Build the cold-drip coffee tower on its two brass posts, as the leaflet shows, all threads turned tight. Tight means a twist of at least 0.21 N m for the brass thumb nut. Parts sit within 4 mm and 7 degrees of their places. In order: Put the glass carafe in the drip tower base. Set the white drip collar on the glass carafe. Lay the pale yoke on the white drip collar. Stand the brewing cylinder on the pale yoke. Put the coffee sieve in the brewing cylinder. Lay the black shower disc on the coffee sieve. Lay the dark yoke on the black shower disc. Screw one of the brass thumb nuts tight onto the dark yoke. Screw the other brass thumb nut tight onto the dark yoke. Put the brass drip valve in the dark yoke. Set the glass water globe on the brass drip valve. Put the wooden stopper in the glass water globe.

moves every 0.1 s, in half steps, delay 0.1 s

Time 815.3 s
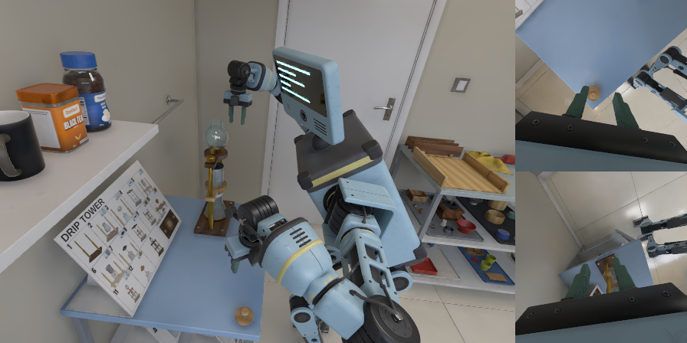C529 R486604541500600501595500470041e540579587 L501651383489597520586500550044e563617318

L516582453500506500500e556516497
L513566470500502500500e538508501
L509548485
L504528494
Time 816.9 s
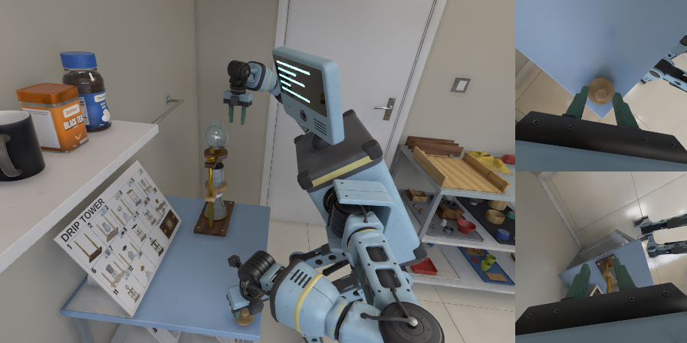C529 R486604541500600501595500470041e540579587 L504684372491598520590500543044e572619318

L501506502
hold
hold
L500500500500500500464
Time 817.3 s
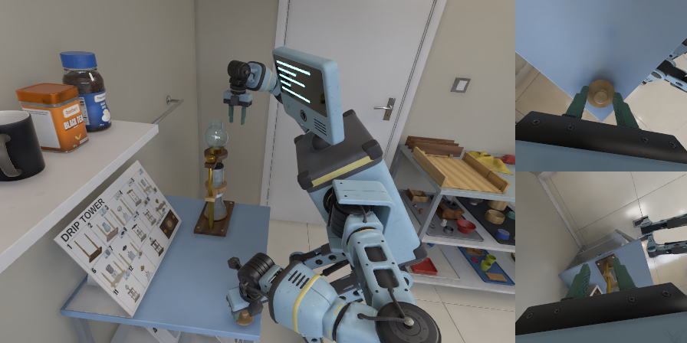C529 R486604541500600501595500470041e540579587 L504686372491598520590500543044e572619318

hold
hold
hold
hold
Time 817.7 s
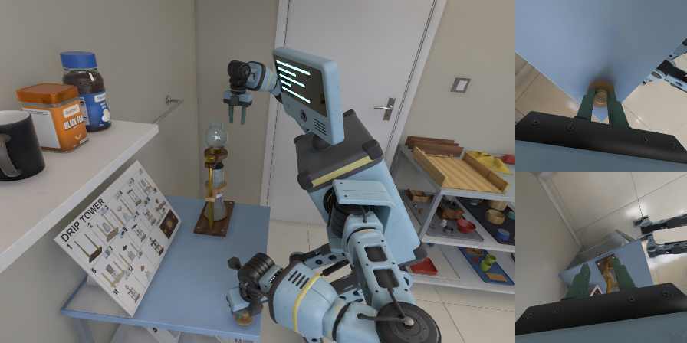C529 R486604541500600501595500470041e540579587 L504686372491598520590500543023e572619318

hold
hold
hold
L497478503
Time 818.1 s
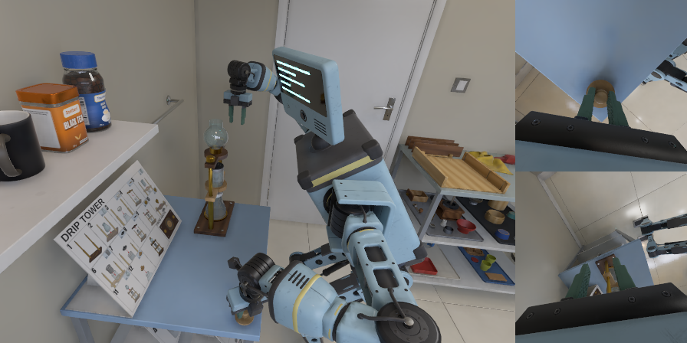C529 R486604541500600501595500470041e540579587 L504686372491598520590500543023e572619318

L492452510
L485432526
L479420540
L476416550500498500500
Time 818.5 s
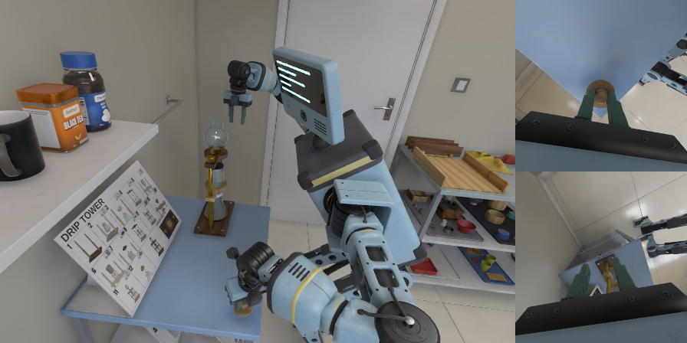C529 R486604541500600501595500470041e540579587 L502677375490598520590500543023e569618318

L476418554500496500500
L476420559500494500500
L477420561500494500500
Re500500500 L478420564500494500500e416470527
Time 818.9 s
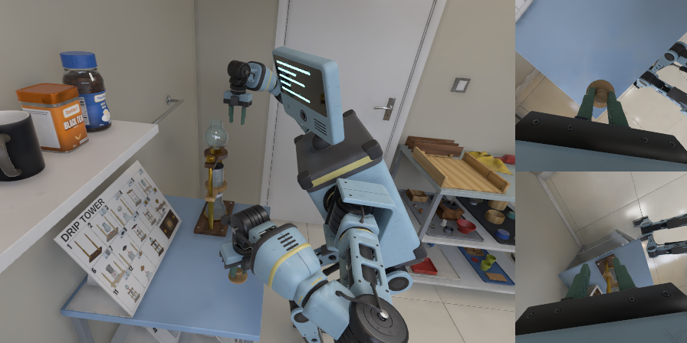C529 R486604541500600501595500470041e540579587 L497658387490598519589501546023e554616320

L480422564500494500500e418464532
L480422564500494500500e422460537
L481422565502494499500e424456545
L481424565502494499500e430454549
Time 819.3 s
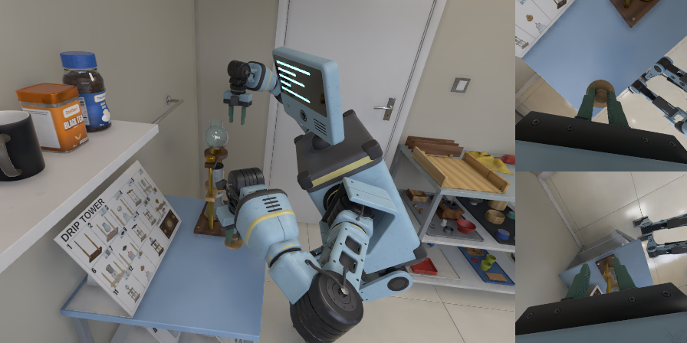C529 R486604541500600501595500470041e540579587 L492640401488598518587501550023e535609327

L481424565500494500500e434452554
L479424566e439448560
L479422566500496500500
L481424565500494500500
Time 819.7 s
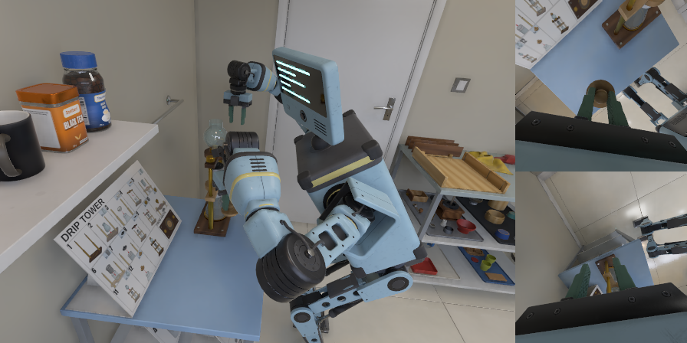C529 R486604541500600501595500470041e540579587 L488625414488598518585501553023e520598339

L482424567501494502500
L480422568501494502500
L479424566500494500500e474442575
L480426568500494500500e482442578
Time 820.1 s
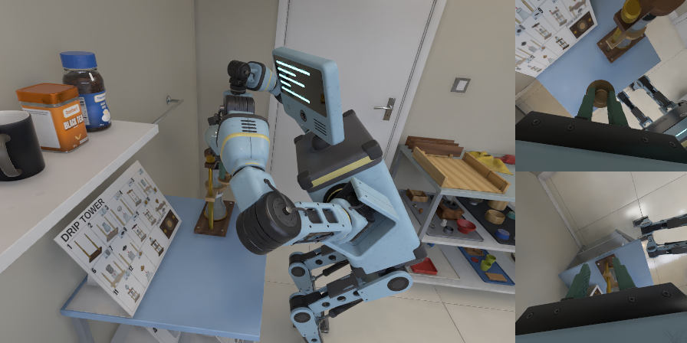C529 R486604541500600501595500470041e540579587 L483606431487598517582501557023e511586355

L479426571501494502500e486446581
L479426571501494502500
L480428573501494502500
L479434575501494502500
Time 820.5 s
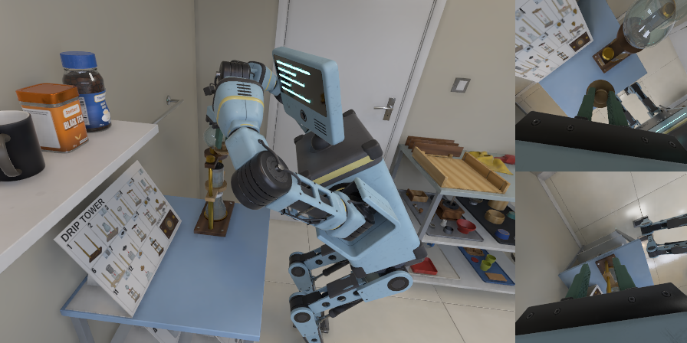C529 R486604541500600501595500470041e540579587 L479589446486598517579501561023e507574374

L477436580501494502500
L474446584501494502500
L474460588e518470614
L475484590500498500500e519484612
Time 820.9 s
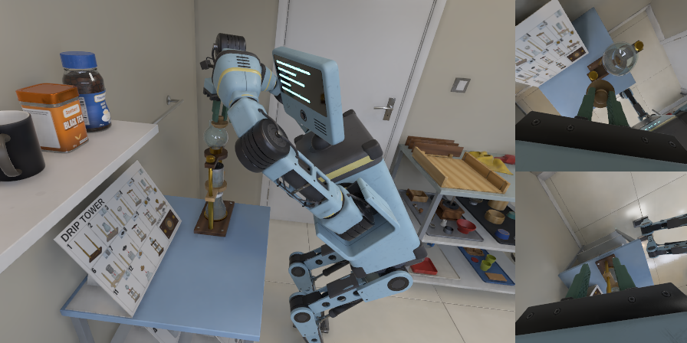C529 R486604541500600501595500470041e540579587 L474575464485598516576501565023e508565397

L476506583
L480522559
L487528534
L495518513
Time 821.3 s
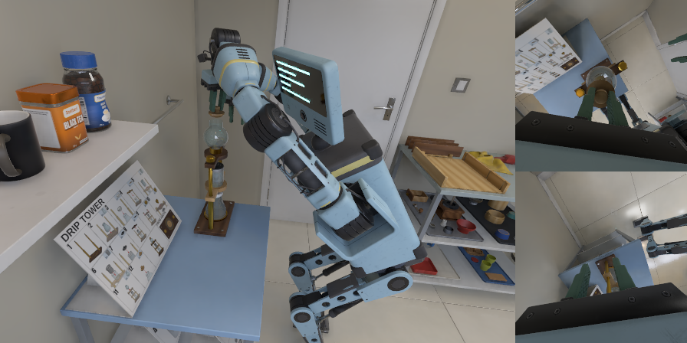C529 R486604541500600501595500470041e540579587 L470574480485598516576501565023e511564418

L499506503
hold
hold
L500502500
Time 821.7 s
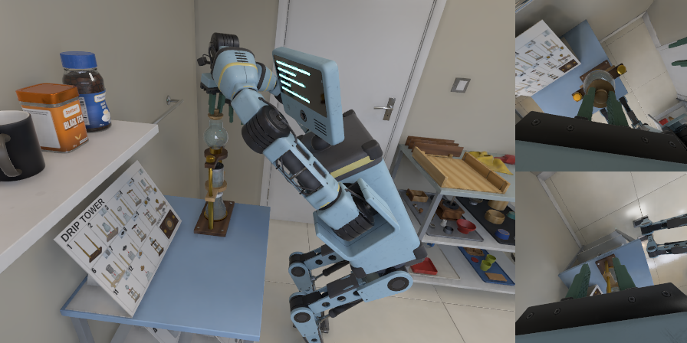C529 R486604541500600501595500470041e540579587 L469577483485598516576501565023e510565418

L500506500
L502510499
L502510499
L500510500
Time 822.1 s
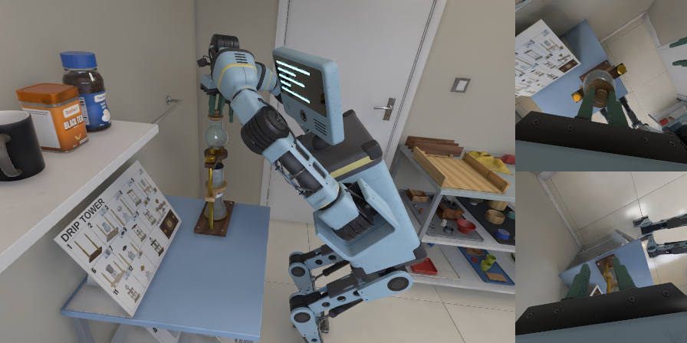C529 R486604541500600501595500470041e540579587 L469578483485598516576501565023e509566417

L500510500
L500510500
L500510500
L500510500
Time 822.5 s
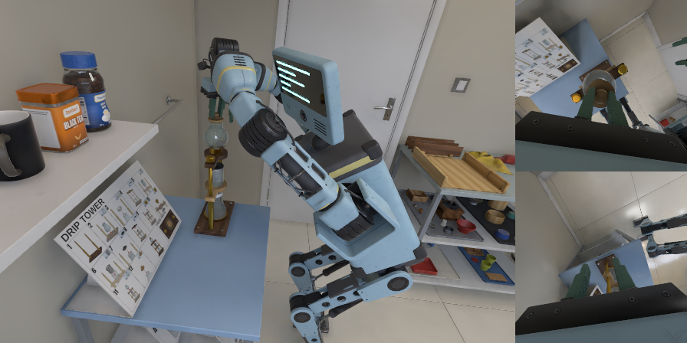C529 R486604541500600501595500470041e540579587 L469581483485598516576501565023e508567416

hold
L500504500
hold
hold
